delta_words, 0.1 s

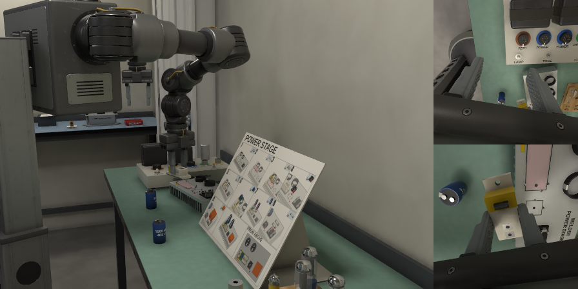R -129 371 1471, 1 100 0, 77 -1 64, 33. L -294 178 1730, 0 100 0, 100 0 9, 60. Base. Camera 490, 0 19 98, 100 1 0

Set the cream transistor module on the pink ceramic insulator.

R right 12 down 8 away 54 tipaway 1 cw 8 close 33 L right 0 B500500500
